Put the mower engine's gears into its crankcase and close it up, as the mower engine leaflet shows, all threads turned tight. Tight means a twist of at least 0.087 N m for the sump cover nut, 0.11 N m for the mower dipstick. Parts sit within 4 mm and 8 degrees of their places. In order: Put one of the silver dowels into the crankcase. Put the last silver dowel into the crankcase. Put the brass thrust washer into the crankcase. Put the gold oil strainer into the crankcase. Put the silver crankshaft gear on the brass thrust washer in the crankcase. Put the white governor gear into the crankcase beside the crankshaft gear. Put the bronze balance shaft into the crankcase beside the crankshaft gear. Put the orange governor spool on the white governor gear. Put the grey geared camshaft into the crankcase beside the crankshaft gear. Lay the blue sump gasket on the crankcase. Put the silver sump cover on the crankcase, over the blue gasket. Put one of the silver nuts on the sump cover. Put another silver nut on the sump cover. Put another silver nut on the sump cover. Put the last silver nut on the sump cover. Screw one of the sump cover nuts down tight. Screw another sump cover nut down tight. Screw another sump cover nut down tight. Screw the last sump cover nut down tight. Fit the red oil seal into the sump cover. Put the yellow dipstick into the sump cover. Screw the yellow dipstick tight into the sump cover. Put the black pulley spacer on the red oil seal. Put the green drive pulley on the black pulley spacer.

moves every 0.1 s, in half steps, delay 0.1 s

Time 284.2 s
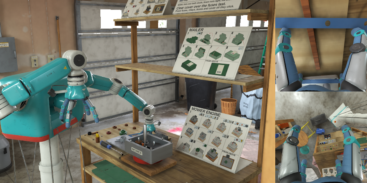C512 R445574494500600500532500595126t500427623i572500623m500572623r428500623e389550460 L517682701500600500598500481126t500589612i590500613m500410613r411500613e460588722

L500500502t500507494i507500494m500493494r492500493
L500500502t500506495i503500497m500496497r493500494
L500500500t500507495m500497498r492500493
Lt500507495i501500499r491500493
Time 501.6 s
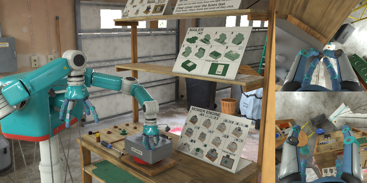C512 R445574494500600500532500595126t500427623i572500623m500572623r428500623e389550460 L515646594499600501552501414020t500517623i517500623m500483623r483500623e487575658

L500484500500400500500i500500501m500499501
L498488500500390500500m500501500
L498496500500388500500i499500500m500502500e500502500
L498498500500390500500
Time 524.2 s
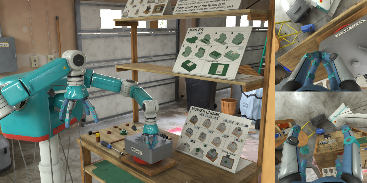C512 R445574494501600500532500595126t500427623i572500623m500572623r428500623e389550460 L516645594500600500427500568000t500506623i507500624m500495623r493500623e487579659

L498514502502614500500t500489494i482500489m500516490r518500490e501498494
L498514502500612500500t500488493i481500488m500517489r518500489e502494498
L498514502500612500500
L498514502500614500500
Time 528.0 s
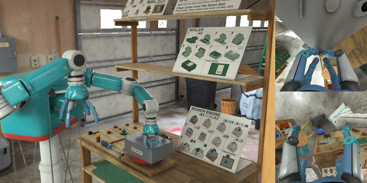C512 R445574494500600500532500595126t500427623i572500623m500572623r428500623e389550460 L515645594499600500563500578021t500517623i517500623m500483623r483500623e487577659

L498496500500388500500
L498498500500386502500e500500498
L498496500500386502500
L498496500500388500500
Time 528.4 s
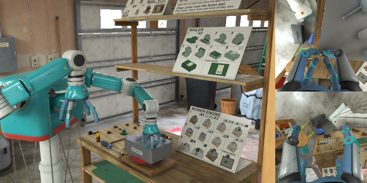C512 R445574494500600500532500595126t500427623i572500623m500572623r428500623e389550460 L516645594499600500482499598021t500517623i517500623m500483623r483500623e487577659

L498498502500388500500
L498498500500386500500
L498498500500386500500
L498498500500386500500e500506498
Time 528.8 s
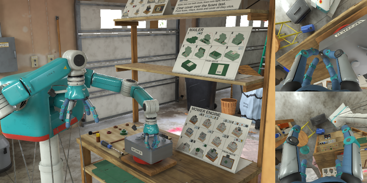C512 R445574494500600500532500595126t500427623i572500623m500572623r428500623e389550460 L516645594499600501414499551021t500517623i517500623m500483623r483500623e487579659

L498496500500388500500
L498496500500388500500
L498498500500388500500
L498498502500388500500e500502500
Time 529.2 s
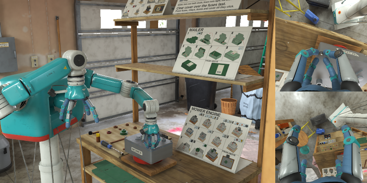C512 R445574494500600500532500595126t500427623i572500623m500572623r428500623e389550460 L516645594499600500405499468021t500517623i517500623m500483623r483500623e487580659

L498498502500386500500
L498498500500386500500
L498504500500396500500
L498502500500434500500
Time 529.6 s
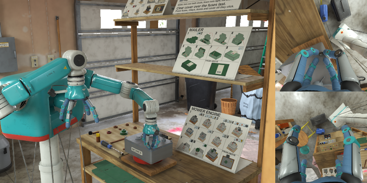C512 R445574494500600500532500595126t500427623i572500623m500572623r428500623e389550460 L515646594499600501461500408021t500517623i517500623m500483623r483500623e486582659

L498498500500476500500
hold
hold
Lt500496500i495500500m500505500r504500500
Lt500495500r505500500
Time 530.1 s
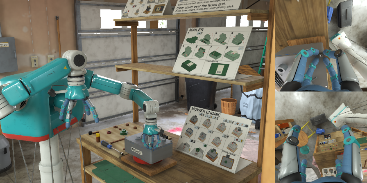C512 R445574494500600500532500595126t500427623i572500623m500572623r428500623e389550460 L516646594499600501480500402021t500517623i517500623m500483623r483500623e486583659

Lt500495500i495500500m500506500r505500500
Lt500495500i494500500m500506500r505500500
Lt500495500i494500500m500506500r505500500
Lt500495500i494500500m500506500r505500500
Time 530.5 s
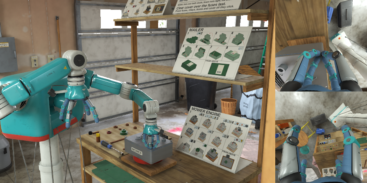C512 R445574494500600500532500595126t500427623i572500623m500572623r428500623e389550460 L516646594499600501480500402008t500511623i511500624m500489624r489500623e486583659

Lt500498499i494500499m500507499r501500499
Lt500495497i492500495m500509495r508500495
L498500500500508500500t500494496i490500494m500510493r510500494
L498502500500546500500m500509494
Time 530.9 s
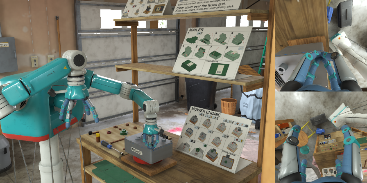C512 R445574494500600500532500595126t500427623i572500623m500572623r428500623e389550460 L516646594499600501479500402001t500507622i506500623m500493623r492500622e486583659

L498506500500588498500t500495498i492500496m500509495r509500496
L498508500500608498500t500495498i490500495m500510495r510500495e502492502
L498510500500612500500t500494497i489500494m500511494r512500494e502492500
L498512500500612502500t500493496i488500493m500513493r513500493e501496496
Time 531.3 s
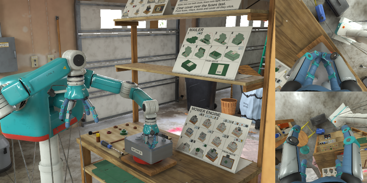C512 R445574494501600500532500595126t500427623i572500623m500572623r428500623e389550460 L516646594500600500425500434000t500506622i506500623m500494623r492500622e486582659

L498512500500612500500t500492495i486500491m500514491r514500492e502496498
L498512500500614500500t500491495i485500491m500515491r515500491
L498512500502614500500t500491494i484500489m500516489r516500490
L498512500502612500500t500490494i482500489m500517489r518500490
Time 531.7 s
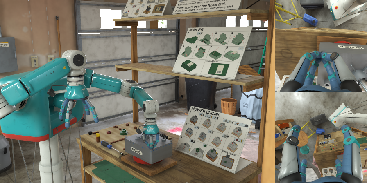C512 R445574494501600500532500595126t500427623i572500623m500572623r428500623e389550460 L516646594500600500401500512000t500506622i507500623m500494623r492500622e487580659

L498512500500612500500t500489493i481500487m500518487r519500488
L498514502500614500500t500488493i480500487m500519487
L498516502500612500500t500487492i479500486m500520486r521500486e501500496
L498518502502612502500t500487491i478500484m500522484r522500485e500498492
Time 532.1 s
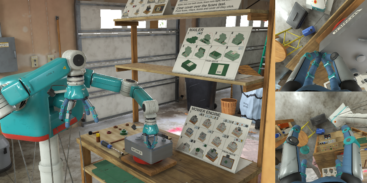C512 R445574494501600500532500595126t500427623i572500623m500572623r428500623e389550460 L515646594500600500443500582000t500506622i507500622m500494622r493500622e487579659

L498520502502612500500t500486490i477500483m500523483r523500484e499502496
L498524502500612500500t500485490i476500482m500524482r524500483e499506496
L500526502500612502500t500484489i475500481m500525481r525500482
L500526502502612500500i474500480m500526480r526500481
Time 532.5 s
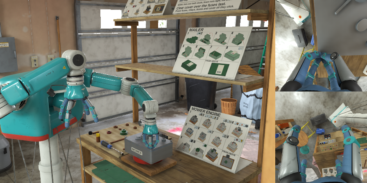C512 R445573495501600500532500595126t500427623i572500623m500572623r428500623e389550460 L515646594500600499522501598000t500506622i507500622m500494622r493500622e487577659

L500526500502614500500t500483488i473500479m500527479r527500480
L500526500502614500500t500482487i472500477m500527477r528500478
L500526502502612500500t500481486i471500476m500528476r529500477
L500526502502612502500i470500475m500529475r529500476e499502494
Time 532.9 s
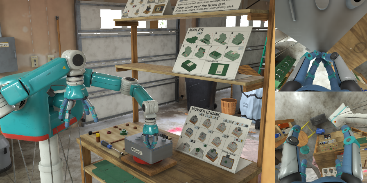C512 R445574495501600499532500595126t500427623i572500623m500572623r428500623e389550460 L515646594500600500587500549000t500506622i507500622m500495622r493500622e487576658

L500526502500614502500t500480485i469500474m500529474r530500475
L502526500500614500500t500479484i468500473m500530473r531500474
L500526500500614500500i467500472m500531472r532500473
L500526500500612500500
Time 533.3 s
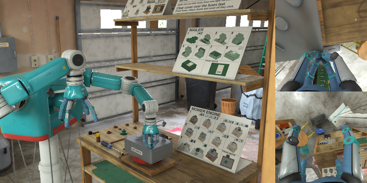C512 R445573495501600499532500595126t500427623i572500623m500572623r428500623e389550460 L515646594500600500595500468000t500506622i507500622m500494622r493500622e488575658

L502526500500606502500t500478483
L502526500500568502500
L500526498500526500500
hold
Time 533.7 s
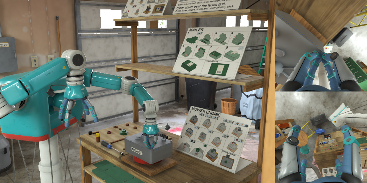C512 R445573495501600499532500595126t500427623i572500623m500572623r428500623e389550460 L515646594499600500560501420000t500506622i507500622m500495622r493500622e488575658

hold
L500516498t500479484i468500472r531500473
L500506498t500486489i476500481m500522481r523500481e500496500
L500500498t500500498i494500495m500504495r505500495
L500496498t500511501i509500500m500490500r491500500
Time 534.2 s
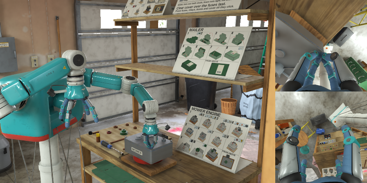C512 R445574494501600500532500595126t500427623i572500623m500572623r428500623e389550460 L515646594500600501559501419000t500506622i507500622m500495622r493500622e488574658

L500494498t500512502i511500501m500488501r490500501
L500492500m500489502
hold
Lr497500501
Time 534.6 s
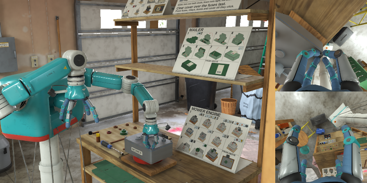C512 R445574494500600500532500595126t500427623i572500623m500572623r428500623e389550460 L515645594499600500559501419018t500516623i515500623m500485622r485500622e488573658

Li501500500
hold
hold
L490476510500480500500t500501500i501500500m500499500r499500500
L483458518500454500500
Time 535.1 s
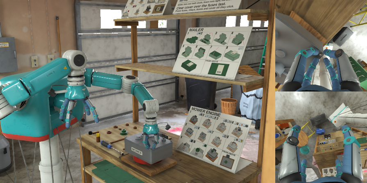C512 R446574494500600500532500595126t500427623i572500623m500572623r428500623e389550460 L515645594499600500561501420022t500518623i518500623m500482623r482500623e488573658

L477466527500426500500
L470486535500402500500
L468498535500392500500e501496543
L472498532500390502500e499498537
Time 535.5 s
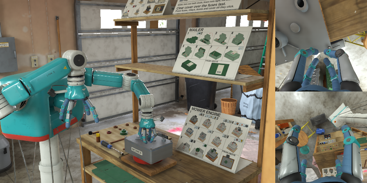C512 R445574494500600500532500595126t500427623i572500623m500572623r428500623e389550460 L510639600500600500595500470024t500519623i519500623m500481623r482500623e489571667

L473498530500390502500e499500533
L475500528500388500500e498504529
L477500527500388500500e497504527
L477498527500390500500e496502531
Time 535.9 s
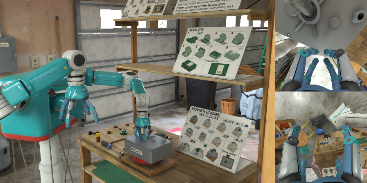C512 R445574494500600500532500595126t500427623i572500623m500572623r428500623e389550460 L505639606500600501586500551024t500519623i519500623m500481623r482500623e488570674

L479498525500390500500
L479498525500390500500
L479500525500390500500
L479500525498390500500
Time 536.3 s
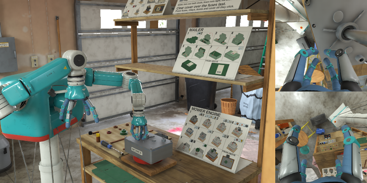C512 R445574494500600500532500595126t500427623i572500623m500572623r428500623e389550460 L500640612500600501521499598024t500519623i519500623m500481623r482500623e487571680

L479498525498390500500
L479498525500388502500e493504526
L479498525500388502500e493502526
L479500525500390500500e493504524
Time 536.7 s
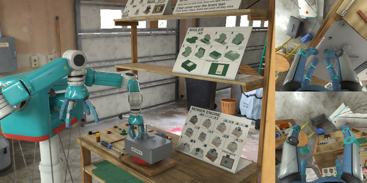C512 R445574494500600500532500595126t500427623i572500623m500572623r428500623e389550460 L496640617499600501441499581024t500519623i519500623m500481623r482500623e486573687

L477500525500388500500e491510526
L477498525500390500500
L477498527500388500500
L475498528500388500500
